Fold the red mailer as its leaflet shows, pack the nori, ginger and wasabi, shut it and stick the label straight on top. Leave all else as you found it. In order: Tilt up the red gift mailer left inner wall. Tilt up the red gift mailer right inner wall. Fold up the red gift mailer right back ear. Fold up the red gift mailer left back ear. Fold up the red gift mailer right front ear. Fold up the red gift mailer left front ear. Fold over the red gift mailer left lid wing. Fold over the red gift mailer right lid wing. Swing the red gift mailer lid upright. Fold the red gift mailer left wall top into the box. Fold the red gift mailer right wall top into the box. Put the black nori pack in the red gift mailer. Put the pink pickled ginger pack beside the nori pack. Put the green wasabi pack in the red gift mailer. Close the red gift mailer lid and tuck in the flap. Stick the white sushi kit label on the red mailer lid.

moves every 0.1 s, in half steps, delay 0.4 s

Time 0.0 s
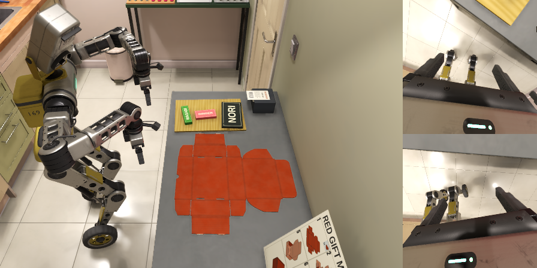C546 R437732451500600500530500404110e393671393 L434725531500600500530500404110e399680594

hold
B500500497
B500500488
B500500476
B500500463
R499500499 L500500497 B500500453
B500500444
R499500499 B500500436
B500500429
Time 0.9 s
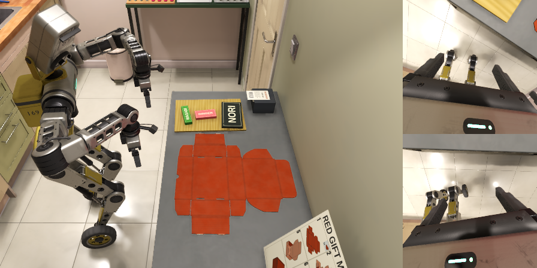C546 R434732446500600500525500403110e389671392 L435725527500600500525500403110e402680591

R499500499 B500500425
B500500424
B500500424
B500500425
B500500429
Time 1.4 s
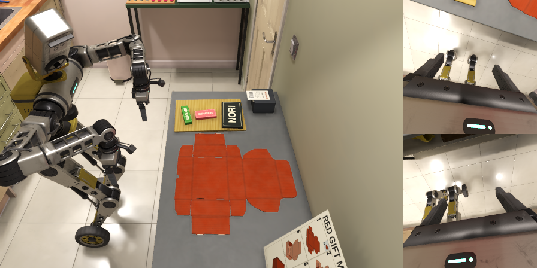C546 R416732424500600500501500400110e362671382 L437725503500600500501500400110e419680575

B500500435
B500500442
B500500451
B500500462
R503500500 B500500473
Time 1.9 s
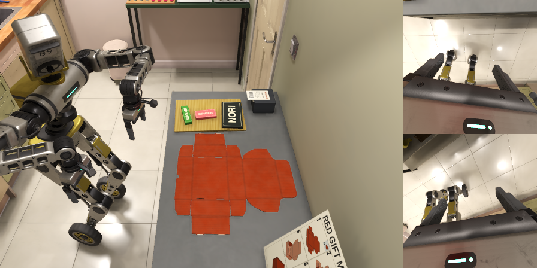C546 R390732405500600500474500404110e325672380 L431725475500600500474500404110e434680548

L501500501 B500500485
B503500495
R501500501 L501500501 B512500500
B526500501
B540500501
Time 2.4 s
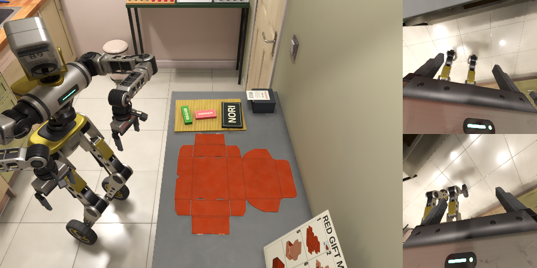C546 R374732398500600500459500409110e304671384 L425725461500600500459500409110e440680531

B550500500
B557500500
B560500500
B559500500
B553500500
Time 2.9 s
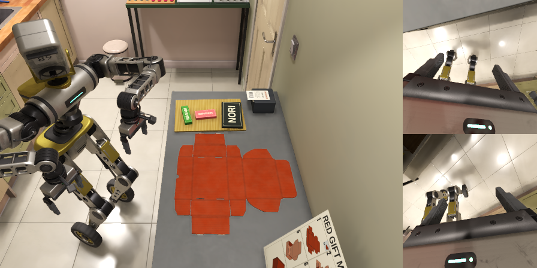C546 R386732393500600500459500409110e313671380 L437724456500600500459500409110e449680527

B544500500
B532500500
B519500500
hold
hold
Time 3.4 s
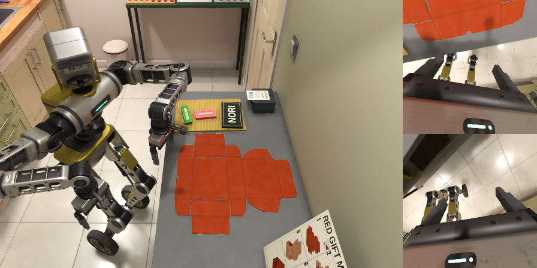C546 R414732380500600500459500409110e341671367 L466725443500600500459500409110e478680514

hold
hold
hold
hold
hold
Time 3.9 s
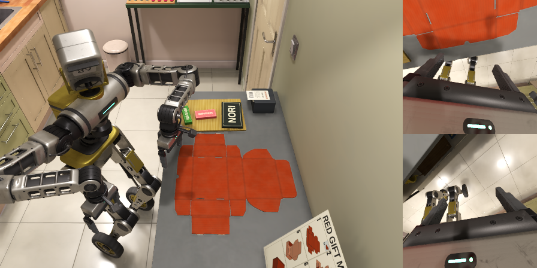C546 R420731378500600500459500409110e350671363 L471724440500600500459500409110e486680510

R501500501
R506500506506504497500
R510500513511510495500e493506498
R515500522517516489500e490506501
R523498530523520486500e492510500
R532492536532526484500e490516498
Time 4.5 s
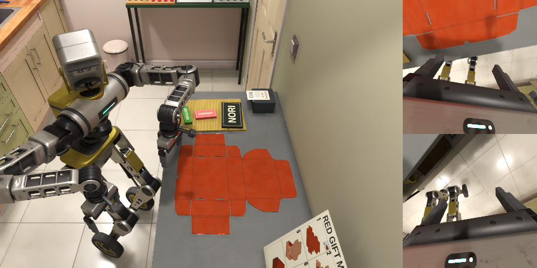C546 R420732378500600500459500409110e350671364 L472725440500600500459500409110e486680510

R541486541540534481500e490518498
R550476544546540479500e487522498
R557464542553544477500e487526498
R566450537561550478500e487528498
R574436529568556479500e489532497
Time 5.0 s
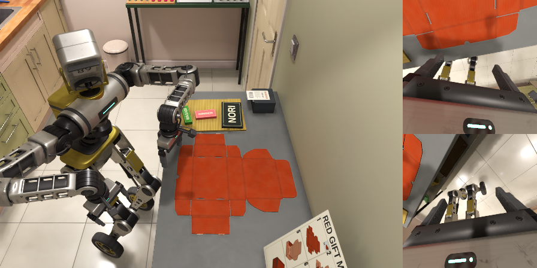C546 R427730386514597521444525421110e348673363 L472725440500600500459500409110e486680510

R579424516575558481500e493536496
R581412498583562482500e493540496
R580404474591564485500e492540497
R578400448599564488500e499540496
R574406421605564491500e506542494
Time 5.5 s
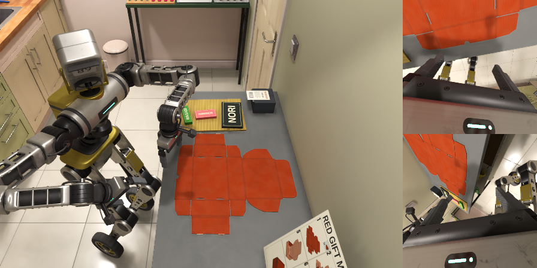C546 R444717395549568554429567481110e345680363 L472725440500600500459500409110e486680510

R568420400612564496500
R557442380617562499500e511542495
R549468365623558502500e519540493
R542502361624554506500e524542494
R536536369626550510500e528540495
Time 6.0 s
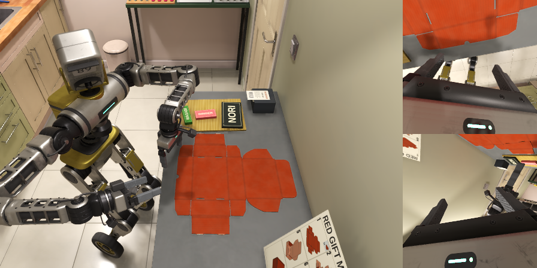C546 R465692383588510547453543577110e345690362 L472725440500600500459500409110e486680510

R530568383627548512500e530534494
R528602399634548519500e540530493
R523620431627544523500
R516632468620538527500
R514636498617538530500e548520496
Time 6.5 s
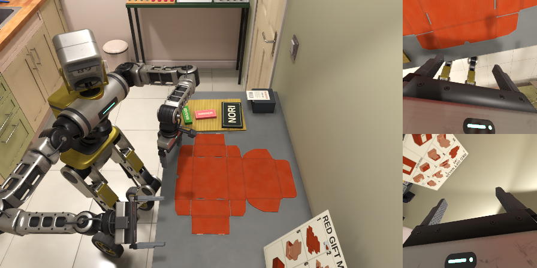C546 R476691348599492494500440580110e349701360 L472725440500600500459500409110e486680510

R521624519611538527500e561512494
R530596532598536525500e571508496
R536572543586534523500e575502498
R534552550574532523500e576490499
R528538553566532526500e569488503
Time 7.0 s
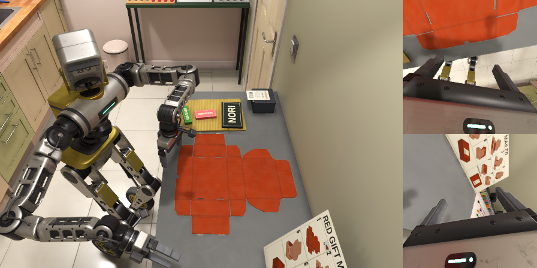C546 R482725337587541472533411470110e361708359 L472724440500600500459500409110e486680510

R521524554556530527500e568480505
R517514553547526527500e561474506
R513506548539524526500e555476508
R509498544533524526500e551474510
R505494540528522523500e542474510
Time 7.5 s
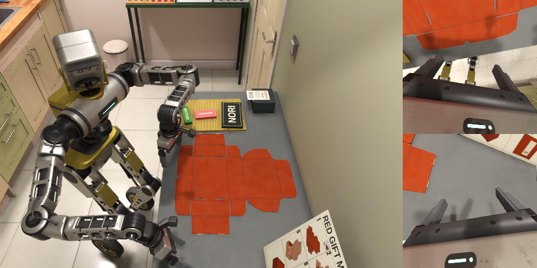C546 R491741350566574491528465411110e381708359 L472724440500600500459500409110e486680510

R502490531522518520500e534474509
R501490527517516517500e530472508
R501490521511512514500e524482508
R500490514508510512500e517484506
R500494508506506506500
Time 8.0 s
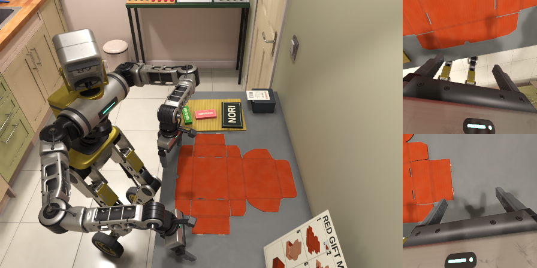C546 R493741362547588506510501401110e395701361 L472724440500600500459500409110e486680510

R500496506503502503500
R499500501
hold
hold
hold
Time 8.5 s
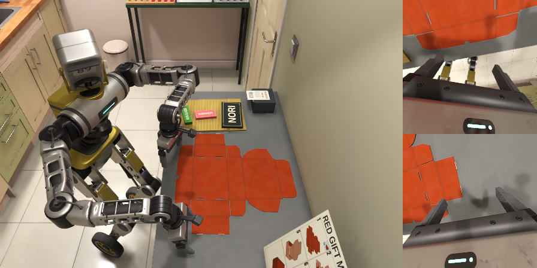C546 R493739366538592510500510401110e400696363 L472725440500600500459500409110e486680510

R511504509500500500486 L522512535497494494488
R522508515500500500473 L542522570495486489477
R528508521 L550526585492484488500
R526508519500500500487 L550526582493484487488
R524510516 L549526580495484489500
R525510518500500500486 L550526582495484489488e499512595
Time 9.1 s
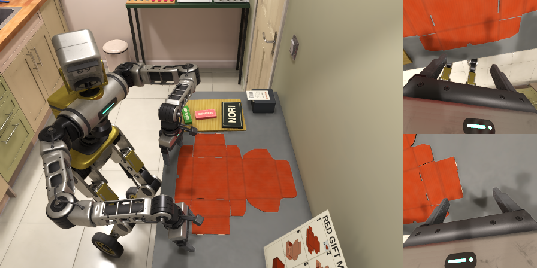C546 R494740367537592510500511401085e401696363 L474726445503600499462500407087e487681513

R525510518 L550526582493484487500e492510596
R525510518499500499487 L549526580493486487488
R525510518 L549526580495486489500
R525510518500500500487 L550526582496484487489
R525514518 L550526582495484486500
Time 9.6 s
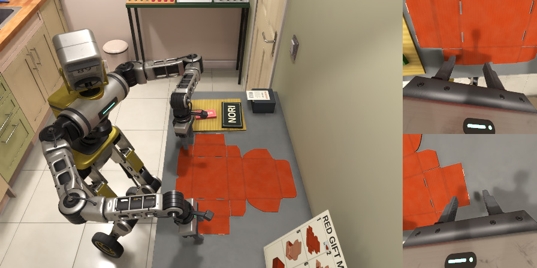C546 R502742372537592510500511401056e408697367 L488733468515599493476497403063e490685540

R524518516500500500494 L549526580493484487488
R518526513 L549526580493484487500
R513532507 L546532578495486489496
R506534503 L534552559496490490500
R501532501 L523568536497492494500e479514528
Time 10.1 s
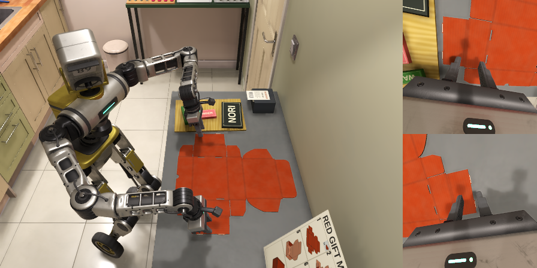C546 R508746377537592510500511401024e415698371 L501740490529595491490493401029e484690565

R500522500 L509548516
L504516504
hold
hold
R501512501 L502512496507500499500
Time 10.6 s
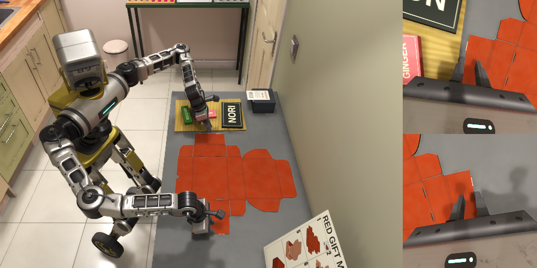C546 R510754379537592510500510401024e418702374 L511754506537592490500490401024e473695581

R501526504 L502524493514500498500
R503528503 L500526494511500500500
R500522500e501502501 L499522499
R500518500 L499520501
R500516500 L500518500
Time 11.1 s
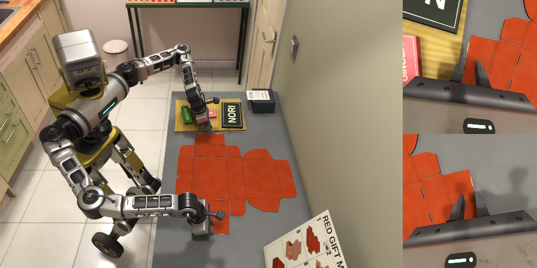C546 R511756379538592510500510401024e418703374 L511756505538592493500493400024e474696580

R500512500 L501512499
L500508500500500500500
R500506500
hold
hold
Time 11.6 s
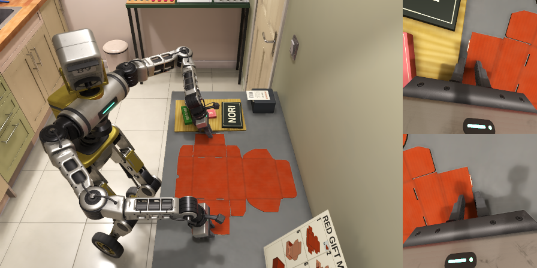C546 R511761379538592510500510401024e418705375 L511761505538592497500496400024e477697577

R500502508 L500504494493500501500
R500500514 L500502492487500501500
R500500514 L500500492490500501500
R496498510503502500500 L502500493496502501500
R473498504503510500500 L507498490497510500500
R446500501500516500500 L516498485499518499500
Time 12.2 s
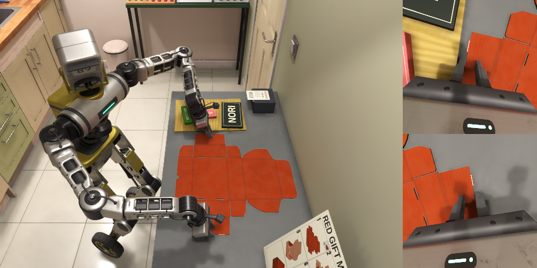C546 R511761380538592509500510400025e418705375 L511761504538592493500493400024e476698577

R429500501500520500500 L519498482499522499500
R428500502503520500500 L518498478497522500500
R429500504503520500500 L519498476497522500500
R428500505503522500500 L519498474499524501500
R428500508503522500500e438492476 L519498471499524501500
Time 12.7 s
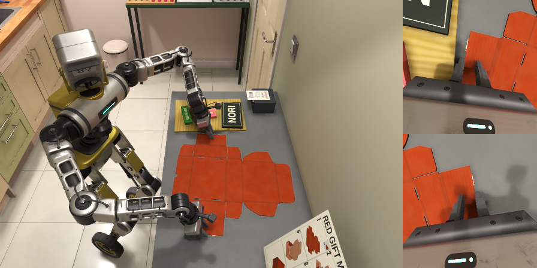C546 R503761380538592505491509401025e412704370 L513761503537592488492491401024e475698578

R429500509503522500500e443490480 L516498471497522500500
R430500511503522500500e447492484 L515498469497522500500
R435498512503520500500 L514498468499522499500
R459496509503512500500 L508494476499514499500
R486488508 L500486486497506500500
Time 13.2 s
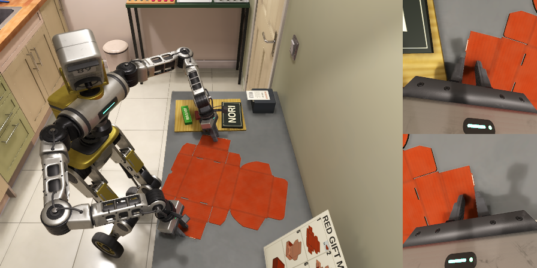C546 R483761379539592497471509405025e395703361 L519761498533592481472490404025e477698576

R501470510504500499500 L496468490494502503500
R507454516510498496500 L492454486490502504500
R511448526514498495500 L489448477486502505500
R515452533516498493500 L485450467483502508500
R519458540517498492500 L481458460483502508500
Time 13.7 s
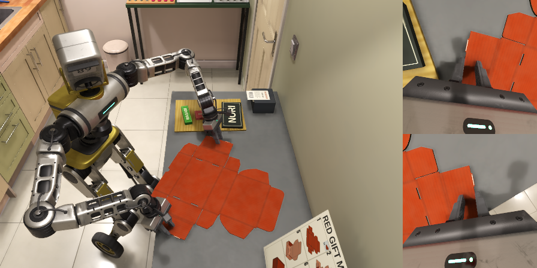C546 R472759380538592493459510409025e384701358 L521759493531592477461490408025e479698573

R520466544517500492500 L479464454483502508500e507490490
R520474550517500492500 L477474450483502508500e509492486
R517484544514498495500 L481486457484500507500
R500502500503498500500 L500502500499500501500
R486514456489500505500 L522514540511500495500
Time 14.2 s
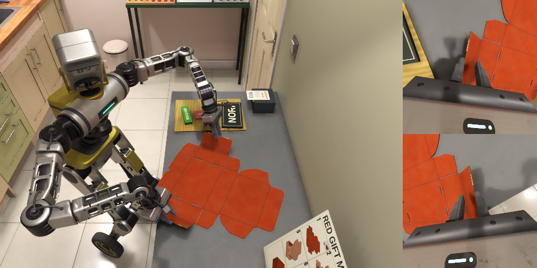C546 R475746386543590504461522411025e384699358 L519746487527590466461478410024e479695574

R504518441484502504500e496492498 L544516535513500490500
R537514449484502501500 L562512507510500490500
R570510469489500497500 L572510468506500489500
R591508485492502494500 L572510442502498487500
R599508491490502493500 L571508430500498489500e535500420
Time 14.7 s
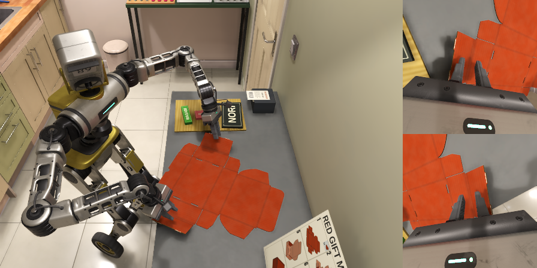C546 R475745386543590504461523411024e384699358 L519745487527590465461477411024e479694573

R601508493490502493500 L571506430500498489500
R599508494492502491500 L571506430499498487500
R601508496492502491500 L570508428499498487500
R602506494490502490500e578504553 L571506427499498487500
R599508494492502491500e578502561 L571508430499498487500
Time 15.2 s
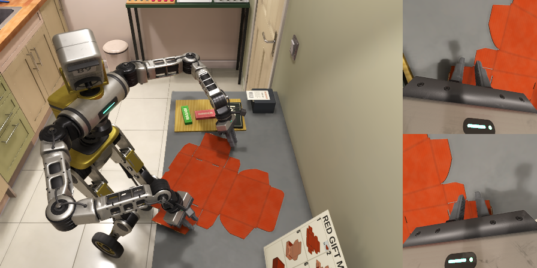C546 R497748380547588495461516409024e399699363 L539748475536588469460484410024e486695559

R589520495492502491500e573508566 L562522438500498489500
R574532496493500493500 L552532448500500492500
R544524497496500496500 L531522468
L512508489
hold
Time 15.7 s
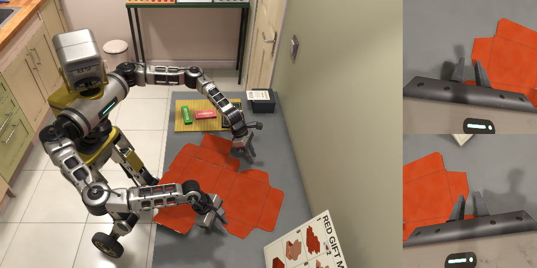C546 R524751378553584488460512409024e421701376 L558751457545584470460489409024e491698535

L500498500499498499500
R500502500
hold
hold
hold
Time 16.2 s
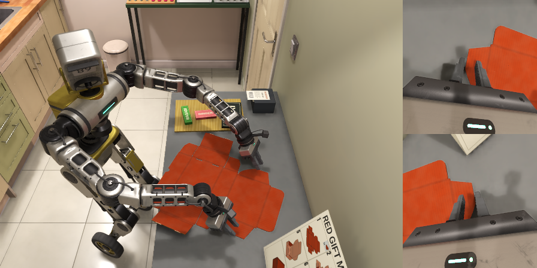C546 R531755378555582485460510409024e429703386 L563754452548583470460490409024e490701522

R500512500 L499512499
R501522501 L500524497
R503526500 L500530497
R504524502 L499526496500502500500
R505514509 L496514490
R507506516 L493504484
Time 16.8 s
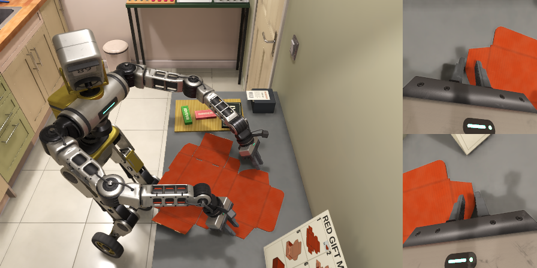C546 R531756378555582485460510409024e429704386 L563755452548582470461490409024e490702522

R505500511 L495500489
L496500493
R501496507 L496496493
R501488507 L496488493
R504468513507500496500 L493468487493500504500
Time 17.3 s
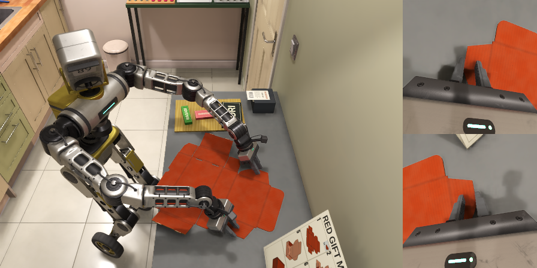C546 R532760379555582485460510409024e431706388 L563760450548582470460490409024e489704520

R509448521516500493500 L491448479484500507500e505476509
R516442537521498491500 L483442464480502508500
R523448553523496489500 L474450450479504509500
R521464549521498491500 L479464451479500509500
R523476550521500491500 L477476450477500511500
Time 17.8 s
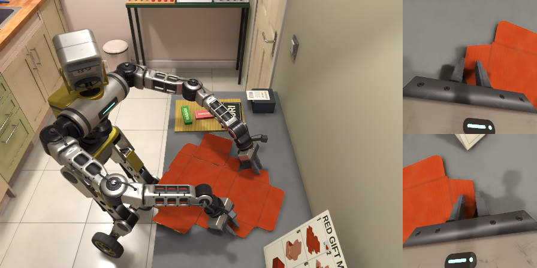C546 R532758379555582485459511409025e430705388 L563758449548582470461489409025e489703520

R524492554521500491500 L476494446479500509500
R524508552520500489500e508510514 L477510447479500509500
R523528547519500491500 L479528451481500509500
R517542539516500493500 L483542461484500507500
R512554527 L488552473
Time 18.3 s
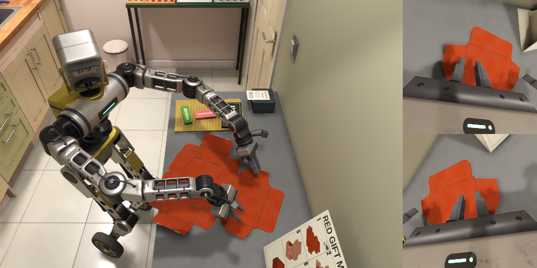C546 R537746391562579502462532413024e431703388 L558746438541579454462469413024e489700519

R507554516503500497500 L493552484496500501500
R503534509 L495534491
R501512501 L499512499
hold
hold
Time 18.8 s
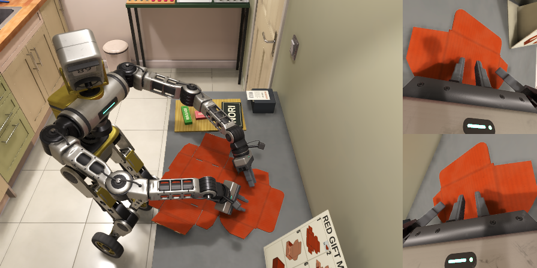C546 R542754402566574513464546419024e434709394 L553754426536573443465454419024e487707513

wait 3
R500498497 L500500503
R495468486 L505470514
R487436469499500501500 L513438531503500500500e516462534
R474428447494500503500 L524426554506500497500
R465444434491500505500 L527444569511502497500
